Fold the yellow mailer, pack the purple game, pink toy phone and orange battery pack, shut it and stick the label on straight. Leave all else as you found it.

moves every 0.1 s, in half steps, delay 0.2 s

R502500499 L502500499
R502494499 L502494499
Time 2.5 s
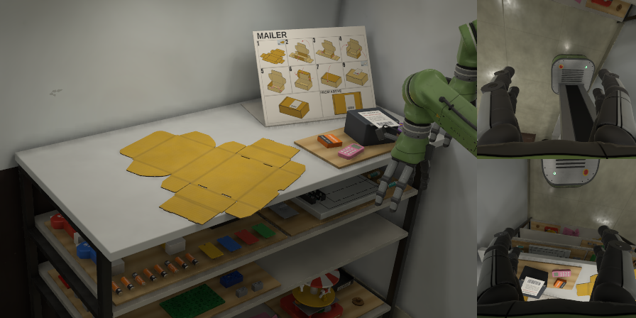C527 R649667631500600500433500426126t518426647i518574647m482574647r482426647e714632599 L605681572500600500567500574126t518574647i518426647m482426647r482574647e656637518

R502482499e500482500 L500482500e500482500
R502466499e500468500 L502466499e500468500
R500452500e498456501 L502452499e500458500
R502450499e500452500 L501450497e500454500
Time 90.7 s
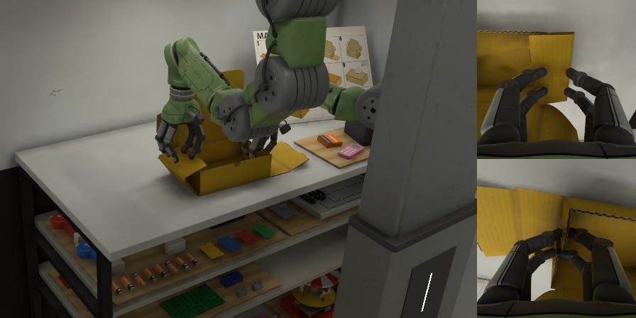C527 R526700647494600507428500431000t518504641i518517644m482506641r482492641e591637595 L474687616500600499417500445028t518522647i518477647m482478647r482521646e512629549

L504518498
L501522497m500498501
L500524496m500497502
L499524494i500497503m500495503
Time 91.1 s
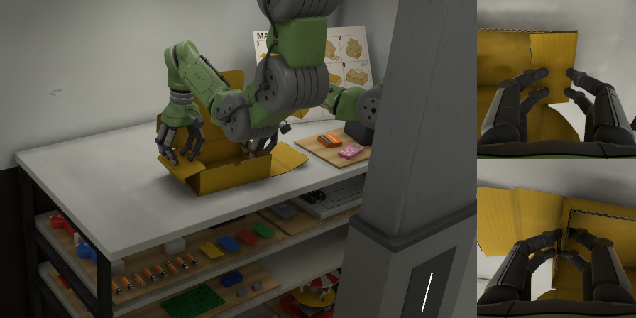C527 R526700647494600507427500431000t518504641i518517644m482506641r482492641e590637595 L475688616500600500416500445025t518522647i518481645m482481645r482521646e512629549

L499524494i500496503
Lm500494504
Li500495504m500493504
Li500494504m500492504
L500526496m500491504
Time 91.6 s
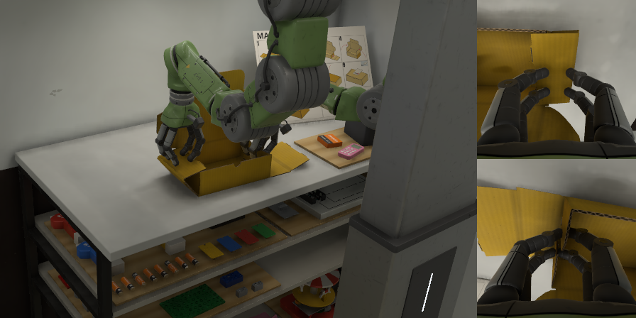C527 R526700647494600507427500431000t518504641i518517644m482506641r482492641e590637595 L475688616501600500416501445025t518522647i518480645m482481645r482521646e511630549

L500530496i500493504m500491504
L500534496m500490504
L499538494i500492504m500489504
L499540494i500491505m500488505
L499542494m500487505
Li500490506
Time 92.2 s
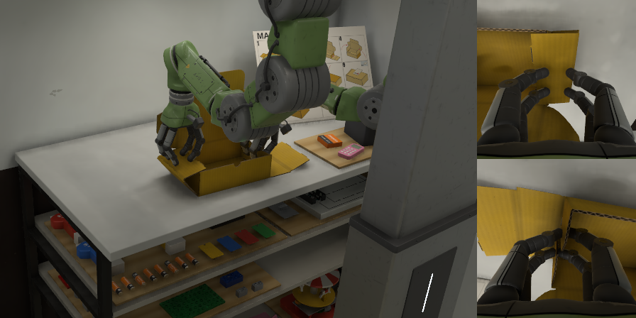C527 R527700647494600507427500431000t518504641i518517644m482506641r482492641e590637595 L475688616501600501416501445025t518522647i518481645m482481645r482521646e511630549

Lm500486505
Li500489506m500485505
L500536496i500488506m500484505
L500504496m500483505
L501476497497498499500i500487506m500483505e502498499
L505474502506500489500i500490503e496500495
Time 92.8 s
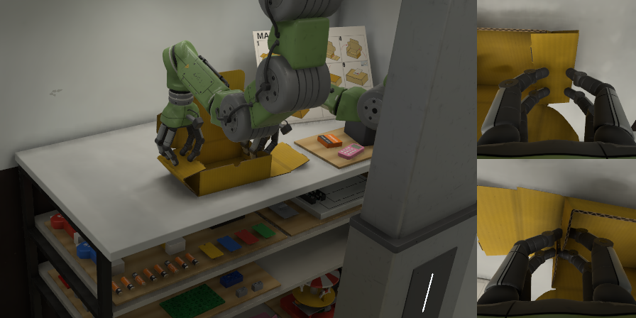C527 R527700647494600507427500431000t518504641i518517644m482506641r482493641e590637595 L475687616501600500416501445028t518522647i518478648m482477648r482521646e511629549

L505486506514500478500i500501498m500502499
L507502506518500472500i500508496m500510497
L505508506522500470500i500508496m500511496
L503512507522498470500i500505498
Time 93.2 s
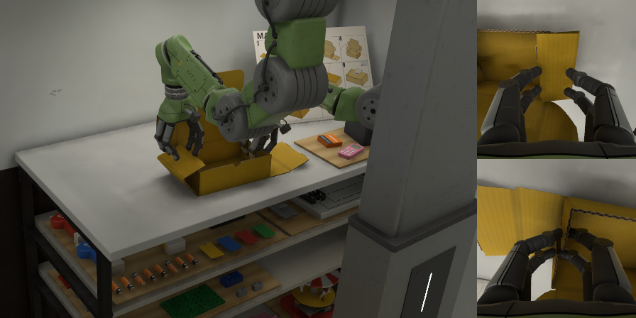C527 R526700647494600507428500431000t518504641i518517644m482506641r482493641e591638595 L476685617516598508418518446033t518522647i518473649m482470649r482521646e509629548

L503512507520498471500m500504499
L505512506519500469500
L507514506520500471500
L509532505514500483500t500502501r500501501
